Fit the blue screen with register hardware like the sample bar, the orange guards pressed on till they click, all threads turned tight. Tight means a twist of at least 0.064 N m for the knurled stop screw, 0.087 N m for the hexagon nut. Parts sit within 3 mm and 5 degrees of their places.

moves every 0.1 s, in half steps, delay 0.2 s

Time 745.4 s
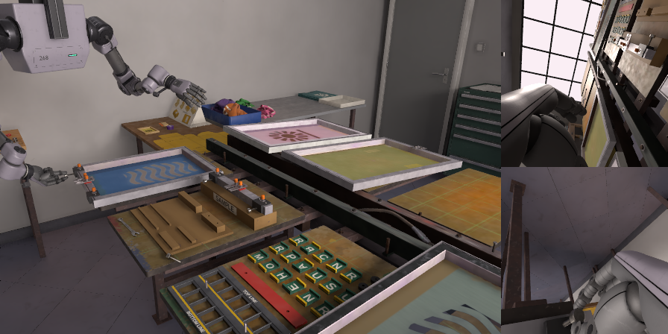C520 R297656646585501553462571560004t513532624i521557626m505545563r488542556l472540552e219578648 L438589696565574518449526582096t515512623i526395624m505394625r484394622l460398603e343577767

R502498496597498561500
R502498496595500559500
R502498496563500538500
R500500498531500517500
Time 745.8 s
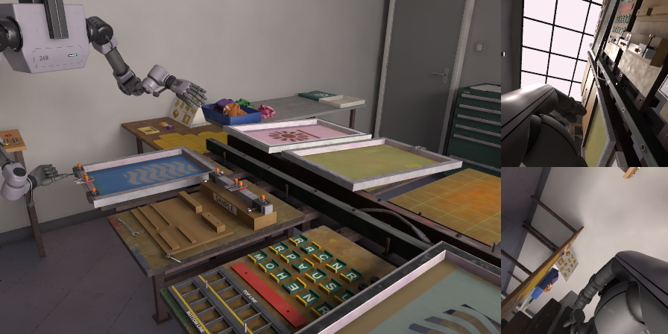C520 R297655646584501554447496584004t513532624i521557626m505545563r488543556l472541551e231588633 L438589696565574518449526582096t515512623i526395624m505394625r484394622l460398603e343577767

hold
R500500500
Rt505511497i499489496
R500500500498500498500t502504499i500496499
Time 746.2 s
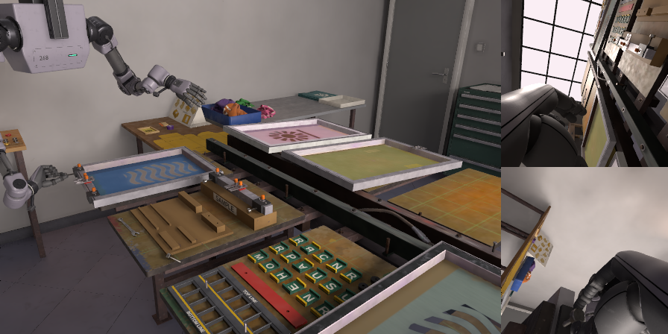C520 R297655646584501554449472581004t513532624i521558626m505545563r488543556l472541551e237591628 L438589696565574518449526582096t515512623i526395624m505394625r484394622l460398603e343577767

R500502500490500495500t499500500i500501500
R500502502460500474500t500499500
R498502504426500453500t500499500
R497502506407500439500t501499500i500500499
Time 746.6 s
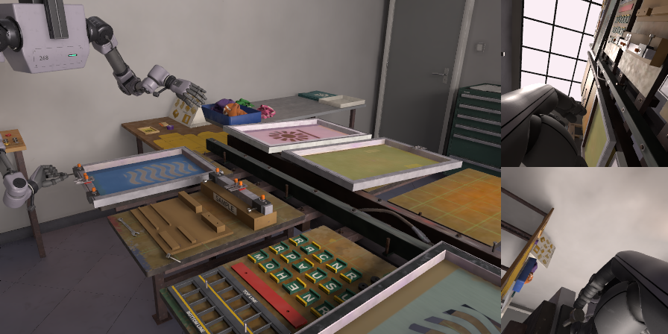C520 R297655646584501554448478582005t513531624i522559626m505545563r488543556l472541551e237591628 L438589696565574518449526582096t515512623i526395624m505394625r484394622l460398603e343577767

R498502504403502437500t500498500i500502500
R500502502401502437500t500496500i500506500m500499503r500499502l500499502
R500502502399502437500t501496499m500500506r500499505l500499504
R500504502399502437500t501499500m500498507r500499505l500499504
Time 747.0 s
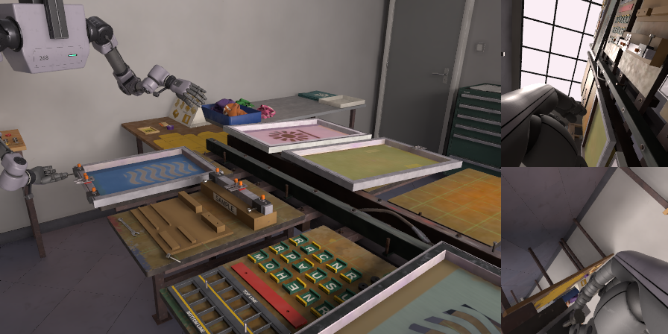C520 R297656646584500553454552572009t513529625i522560626m505545563r488543556l472541551e225584639 L438589696565574518449526582096t515512623i526395624m505394625r484394622l460398603e343577767

R500504500401502437500t501501500m500500506r500499505l500499505
R500504498403502439500t501502500m500500505r500499505l500499504
R500504498407502441500r500499504l500499504
R500504500418502448500m500500502r500499503l500499503
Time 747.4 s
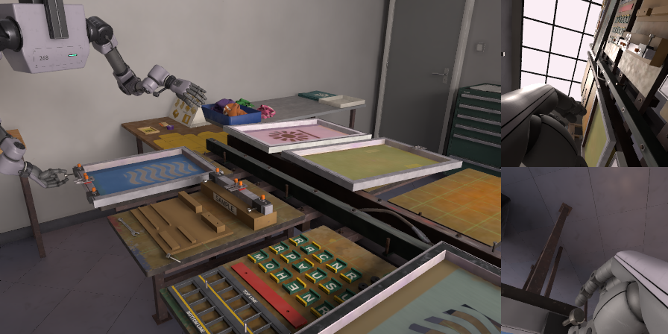C520 R297656646584499554491598516012t514527624i522565626m505543571r488542562l473539556e216573655 L438589696565574518449526582096t515512623i526395624m505394625r484394622l460398603e343577767

R498504500430502455500m500500501r500499502
R500504500439502460500m500500501
R500502498441502463500
R500502498441502463500
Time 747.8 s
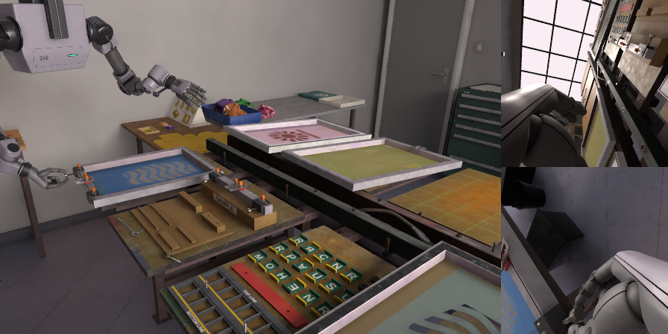C520 R297657646584499554525589462011t515528624i522565626m505544574r489540566l473538560e213568660 L438589696565574518449526582096t515512623i526395624m505394625r484394622l460398603e343577767

R498502498441500463500
R502500496437500460500
R503500494428500453500
R503500494420500449500
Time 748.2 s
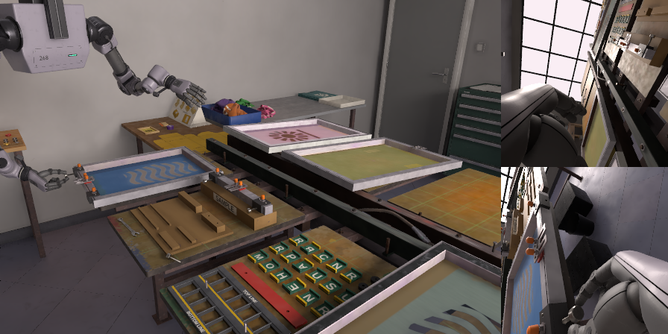C520 R297657646584499554545557431011t515528624i522565626m505544574r489540566l473538560e213571653 L438589696565574518449526582096t515512623i526395624m505394625r484394622l460398603e343577767

R503498494415502446500
R502498496415502446500
R502498498432500456500
R504496498464498475500
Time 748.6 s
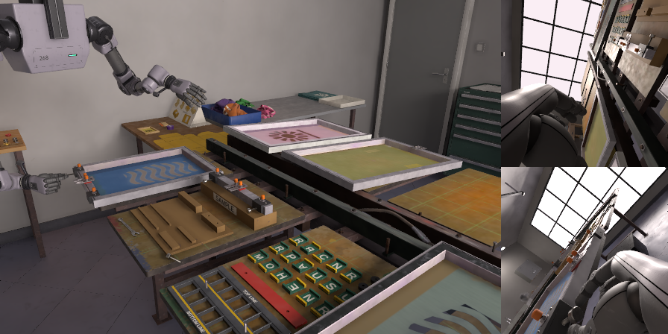C520 R297657645584500554554493416011t515528624i522565626m505544574r489540566l473538560e224583644 L438589696565574518449526582096t515512623i526395624m505394625r484394622l460398603e343577767

R502498502
hold
hold
R500498502t500502500i500497500
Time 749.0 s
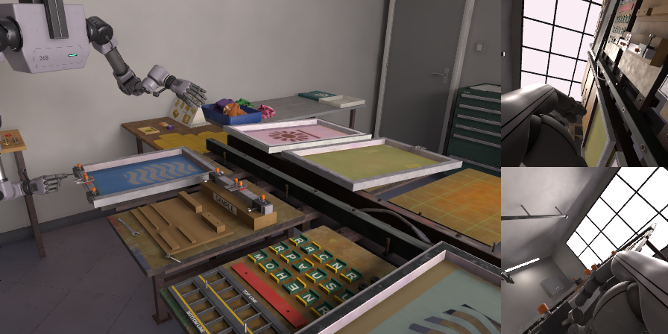C520 R298657645584500554551466421011t515528624i522565626m505544574r489540566l473538560e236590636 L438589696565574518449526582096t515512623i526395624m505394625r484394622l460398603e343577767

Rt500504500i500495500
R500500504502500500500i500495500
R500500502504500502500t500504500i500494500
R500500500508500505500t500503501i500499500
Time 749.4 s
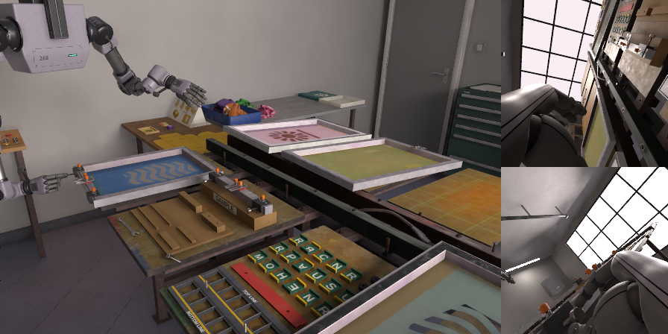C520 R298657645584500554551466421007t515530624i522562626m505544574r489540566l473538560e236590636 L438589696565574518449526582096t515512623i526395624m505394625r484394622l460398603e343577767

R498502502515500509500t500500499i500497499
R500502502540500526500t501505498i500492497m500500499r500500499l500500499
R500502504566500544500t501510496i499487495m500500497r500500497l500500497
R496500504578500551500t502513496i499485494
